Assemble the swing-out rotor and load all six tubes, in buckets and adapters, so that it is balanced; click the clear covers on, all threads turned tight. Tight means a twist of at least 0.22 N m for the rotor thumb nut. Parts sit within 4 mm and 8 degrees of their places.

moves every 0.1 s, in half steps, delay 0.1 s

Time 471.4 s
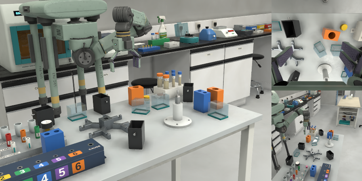C518 R489587589500600500582500558120e511546674

hold
B505503500
B516509500
B528516500
B535520500
B533519500
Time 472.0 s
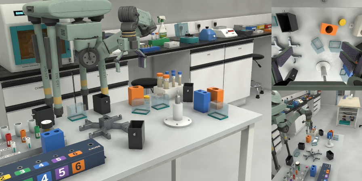C518 R497587585500600500582500558120e517546671

B522513500
hold
hold
hold
hold
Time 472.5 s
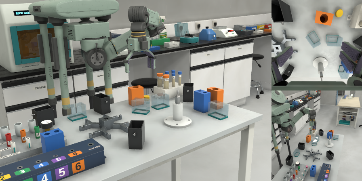C518 R505587581500600500582500558120e528546666

hold
hold
R487508485500486500460
R475520466500468500460
R460530449500452500460e511500439
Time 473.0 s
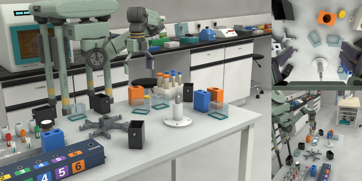C518 R504588579500600500577500564117e527545665

R449536434500438500460e521522411
R444540427500432500460e516524401
R440542423498428500461e504512400
R442542425498428500500e498512404
R444542427498428500500e494514405
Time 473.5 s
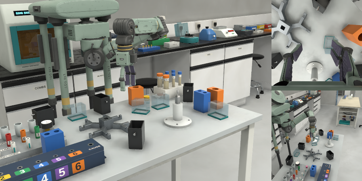C518 R490599560500600501527499596074e530547642

R442542425498428500500e490520403
R444540425498430500500e484522406
R446540427498432500500e475510414
R448538431498434500500e470502423
R458528446498448500500e477514438
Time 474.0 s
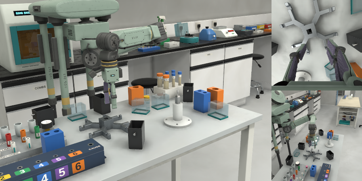C518 R475610539501600501462499593058e526551616

R473520464498464502500e490530457
R488510481498482502500e498522480
Re500508496
hold
hold
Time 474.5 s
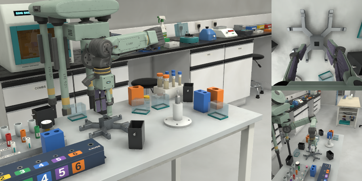C518 R469614533500600500443500582058e523555605

R502522500
R502542502
R502548502
R500542500
R500526500
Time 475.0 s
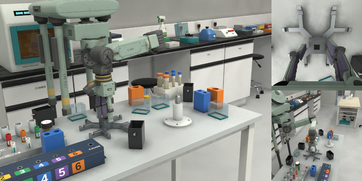C518 R470622533500600500443500582058e524558605

hold
hold
R500498500500500500473
R500500500
hold
hold
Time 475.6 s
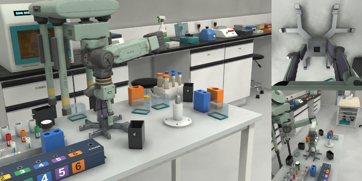C518 R470624533500600500443500582053e524560605

hold
hold
hold
hold
hold
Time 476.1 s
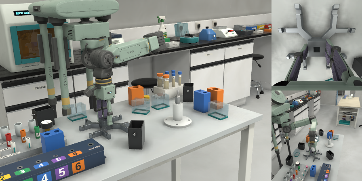C518 R470624533500600500443500582044e524560605

hold
R504476500
R512446501500494500500
R534418503500470500500
R558404505500446498500
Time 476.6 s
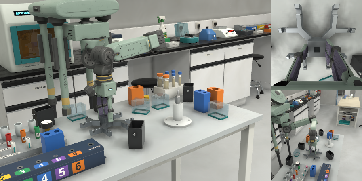C518 R471619533500600500441500581044e524557606

R584408505500434500500
R600424508498432500500e510468553
R608440509500434498500e518498548
R612446509500432498500e515500541
R614450509500432500500e507486539
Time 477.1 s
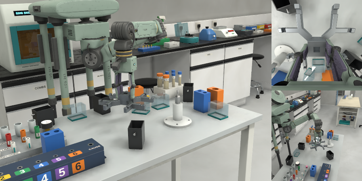C518 R494598535500600500406500535044e526548619

R616450510500432500500e499474534
R614452509500434498500
R614454509500434498500
R616464510500434498500
R608478509500438498500
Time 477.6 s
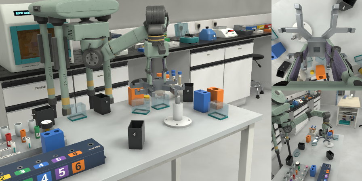C518 R525585538499600500404500472044e526543626

R578504504500458498500
R542524502498482498500
R516520499498494498500
hold
hold
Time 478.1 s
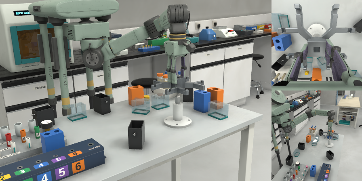C518 R543586540500600500419500442044e527544627

R498498500
R500500500
R500510500502502500500
R498522500
R496528500
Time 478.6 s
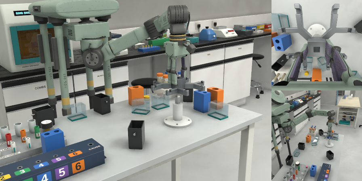C518 R543587540500600500418500442044e527544627

R498530500
R500528502
R502530502
R500534500
R500536500
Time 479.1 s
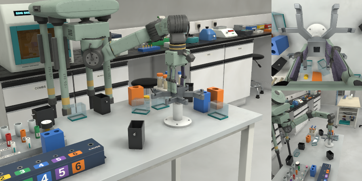C518 R543596540500600501418501443044e529548628

R500528500
R500518500500500502500
hold
hold
R500502500500500500511
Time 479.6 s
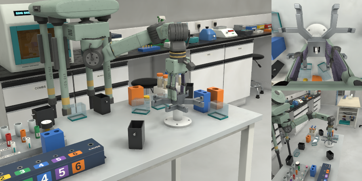C518 R543603540500600500418500442044e530551629

hold
hold
hold
hold
hold
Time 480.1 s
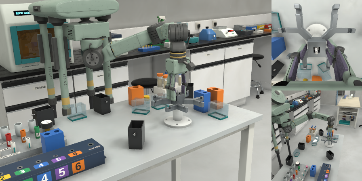C518 R543603540500600500418500442055e530551629

R500496500
R500474500
R498446500500502500500
R495418510500504500500
R490406527500506500500
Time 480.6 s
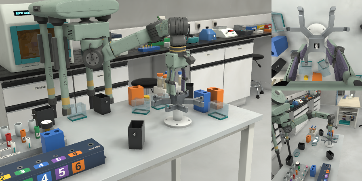C518 R542595540500600500418500443055e529549628

R479440564500512500500
R466486597500518500492
R460516615502520500500
R458524619502522500500
R456526617500522502500
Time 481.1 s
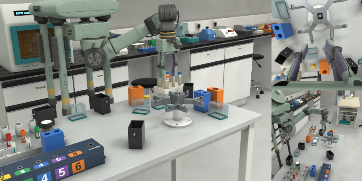C518 R534587562501600500410501456047e528542647

R456526615500520502500
R458526615502520502500
R458526617502522502500
R456526619502522502500
R456528617502522502500
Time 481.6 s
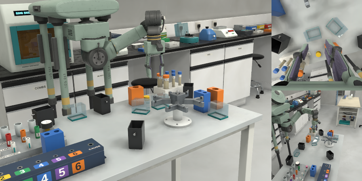C518 R522593593501600499403501474047e524548680

R459536611502522502500e453548604
R464550599502520502500e440534599
R476580566502514502500e454534570
R489600531502508502500
R495586508
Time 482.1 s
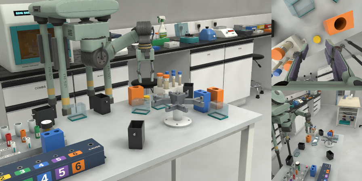C518 R513608617501600500400501491047e510559706

R498560502
R498528500
R500508500
hold
hold
R502518500
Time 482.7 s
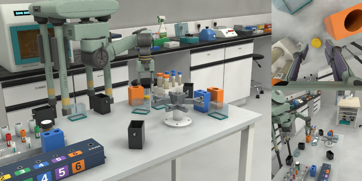C518 R513620618500600500400500492047e511565708

R502538502
R500542500
R500538500
R500522500
hold
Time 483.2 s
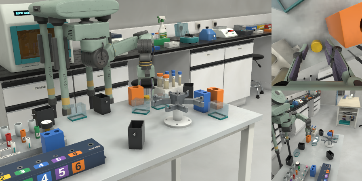C518 R513628618500600500400500491047e511569708

hold
R500500500500500500473
hold
hold
hold
